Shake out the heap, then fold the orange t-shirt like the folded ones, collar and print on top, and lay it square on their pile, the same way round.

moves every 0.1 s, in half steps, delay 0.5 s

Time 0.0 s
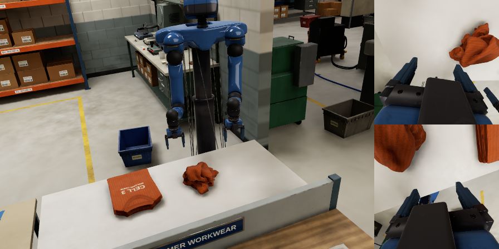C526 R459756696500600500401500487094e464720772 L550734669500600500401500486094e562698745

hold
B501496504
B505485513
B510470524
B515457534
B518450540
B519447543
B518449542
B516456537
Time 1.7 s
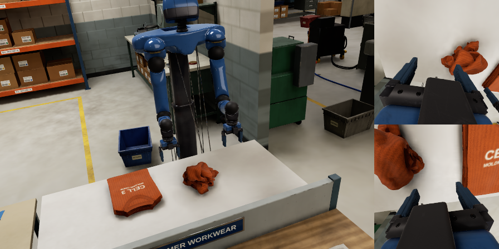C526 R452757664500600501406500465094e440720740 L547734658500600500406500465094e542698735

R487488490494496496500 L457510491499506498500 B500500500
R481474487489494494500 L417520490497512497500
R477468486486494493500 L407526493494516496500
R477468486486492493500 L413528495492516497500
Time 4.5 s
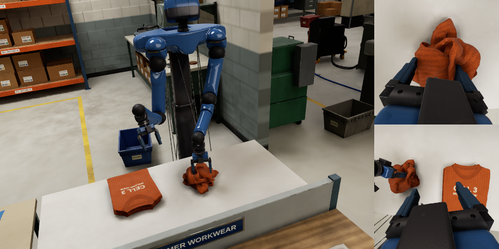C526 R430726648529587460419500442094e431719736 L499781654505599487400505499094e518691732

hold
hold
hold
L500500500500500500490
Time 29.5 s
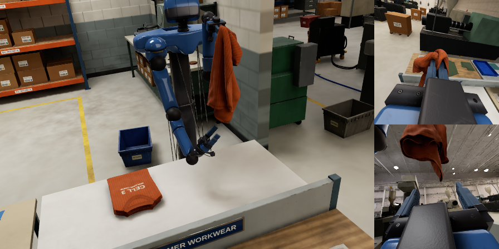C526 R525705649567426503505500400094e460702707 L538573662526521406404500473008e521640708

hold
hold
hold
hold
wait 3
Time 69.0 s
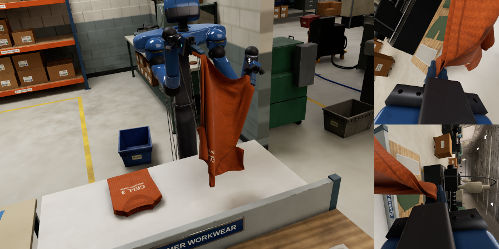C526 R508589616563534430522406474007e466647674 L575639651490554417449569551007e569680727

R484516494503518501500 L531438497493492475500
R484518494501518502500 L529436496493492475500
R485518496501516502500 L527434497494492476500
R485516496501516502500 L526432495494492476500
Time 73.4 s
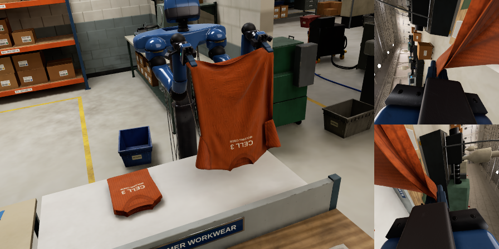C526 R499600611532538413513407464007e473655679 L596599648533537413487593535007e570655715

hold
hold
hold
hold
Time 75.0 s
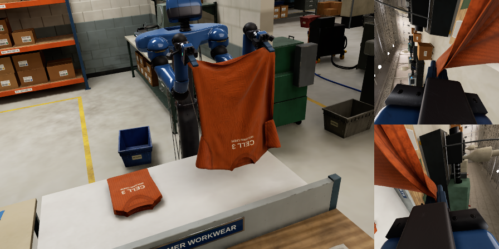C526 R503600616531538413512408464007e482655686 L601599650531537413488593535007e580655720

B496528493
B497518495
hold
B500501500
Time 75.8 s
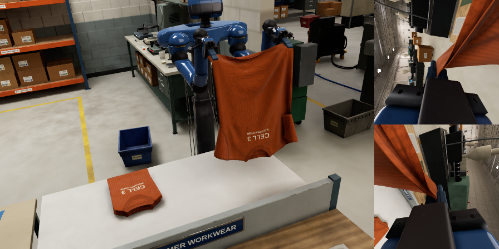C526 R526600632526538411511407464007e503655701 L625600662526537411489593535007e603655730

B499506500
B499507499
B499507498
B499507498
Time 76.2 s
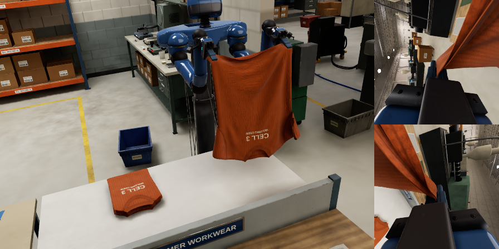C526 R523600631526538411510408463007e503655701 L623599661526537411489593536007e603655730

B499507498
B498508498
B498508498
B498509498
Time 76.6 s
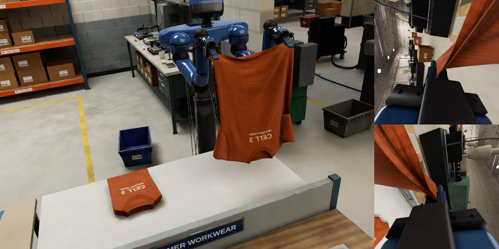C526 R527600633526538411511407464007e506655702 L627599663526537411489593535007e606655731

B499510498
B498511498
B498510498
B498510498
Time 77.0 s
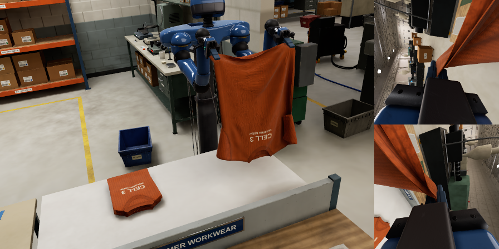C526 R528600634526538411510408463007e508655704 L627600663526537411490593536007e608655733

B499510497
B498511497
B498510498
B498510498
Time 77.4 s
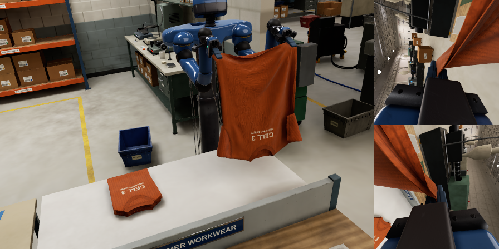C526 R532600637525538411510407463007e511655706 L631599665525537411490593536007e612655734

B499510498
B498510498
B498509498
B499509498
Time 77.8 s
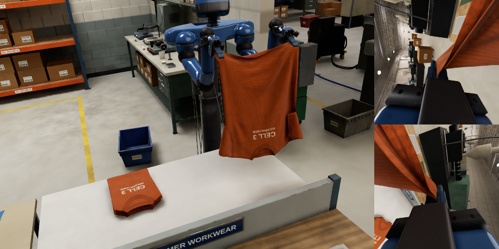C526 R534600638524538411510408463007e515655708 L634599665524537410490593536007e615655735

B499508498
B499507498
B498507498
B499507499
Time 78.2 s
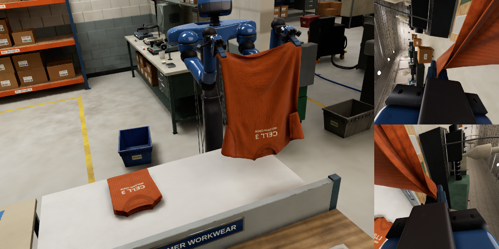C526 R537600640524538411510407463007e518655710 L637599667524537410490593536007e619655737

B499506499
B499504499
B499503499
B500503499
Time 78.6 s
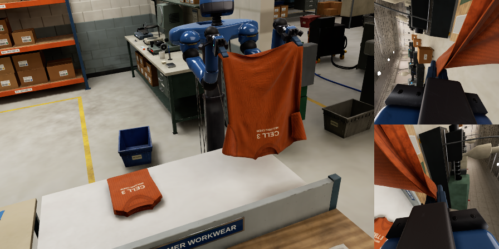C526 R539600642523538410509407463007e520655712 L639599668523537410490593536007e621655738

hold
hold
hold
hold
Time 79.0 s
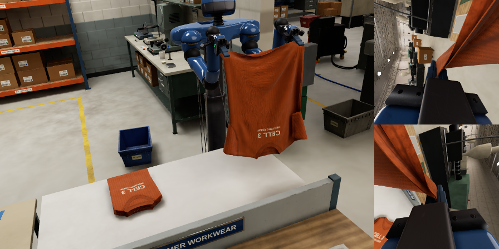C526 R541600643523538410509407463007e522655713 L641599669523537410490593536007e623655738

hold
hold
hold
hold
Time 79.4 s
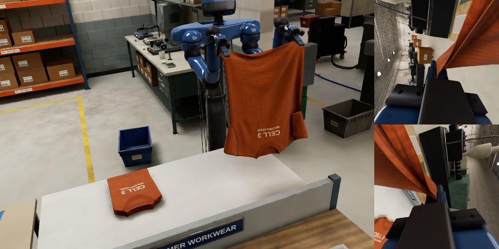C526 R541600643523538410509407463007e522655713 L641599668523537410491593536007e623655738

hold
hold
hold
hold
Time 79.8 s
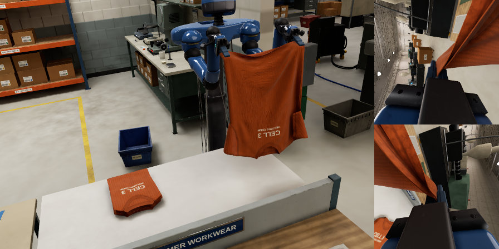C526 R541600643523538410509407463007e522655713 L641599668523537410491593536007e623655738

hold
hold
hold
hold
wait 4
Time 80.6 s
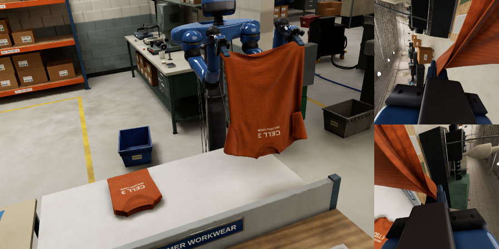C526 R541600643523538410509407463007e522655713 L641599668523537410491593536007e623655738

hold
B497500499
B485499497
B469499495
B457499493
B453499492
B458499493
B471499496
B489500498
B500503499
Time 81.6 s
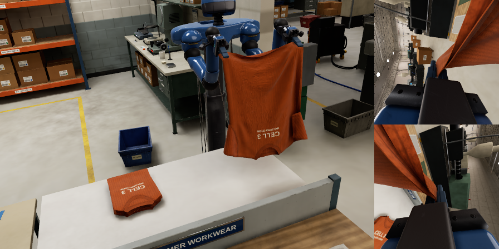C526 R538602648522539410509408462007e518655724 L638601672522538410491592537007e619656748

B502509498
B499516496
B495522494
B492527492
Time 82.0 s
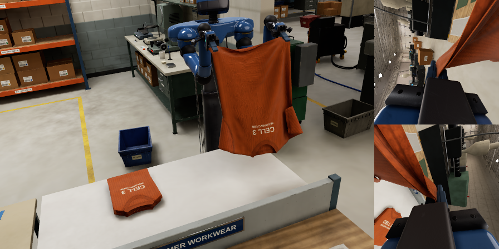C526 R527597673520536409508407464007e512655738 L628597695520536409492593535007e614655760

B490533490
B489539489
B489542488
B490546487
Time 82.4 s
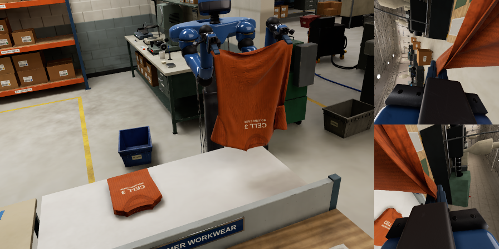C526 R532602663519539410508408462007e517655739 L633602685519538410492592538007e619656761

B490549487
B489551486
B488553485
B487554484
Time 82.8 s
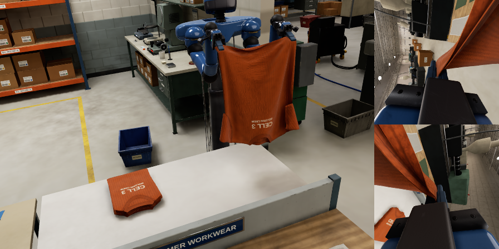C526 R539599678517537409506407463007e528655748 L641598697517536408493593536007e631655766

B487555484
B487554485
B488553486
B488551486
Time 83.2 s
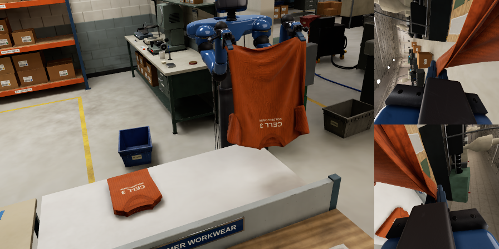C526 R554601683513538409505408462007e545655758 L656600698513538408494593537007e648656771

B489548486
B490544487
B491541489
B491536490
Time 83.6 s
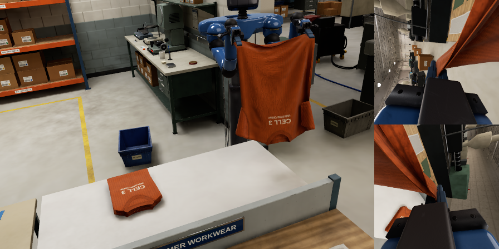C526 R568599696508538408503407462007e563655768 L671599706508537407496593537007e667655777

B492531491
B494526493
B496520494
B497513496
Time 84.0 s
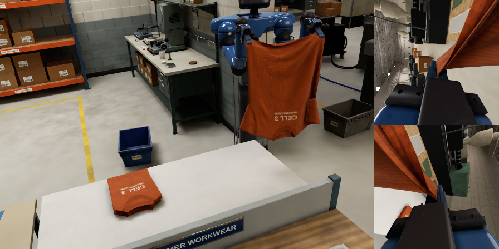C526 R581600703504538408502408462007e578655776 L685600708504537407498593537007e682656781

B498507498
hold
hold
hold
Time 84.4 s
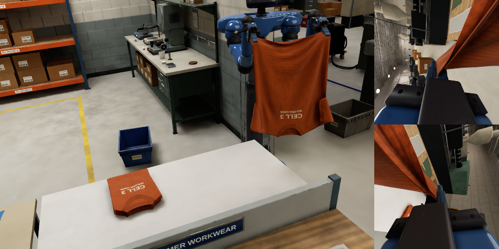C526 R590600708502538407501407462007e587655780 L693599711502537407499593537007e691655783

hold
hold
hold
hold
